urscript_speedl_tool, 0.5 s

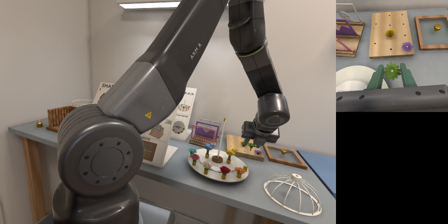R 362 262 621, 20 75 63, 96 -1 -29, 35. Base. Camera 1162, 2 25 97, 100 -9 0

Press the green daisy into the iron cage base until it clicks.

speedl(in_tool([-0.144, -0.047, -0.085, 0.00, 0.00, 0.00]), a=5)
rq_move(179)
set_base([0.000, 0.000, 0.000])
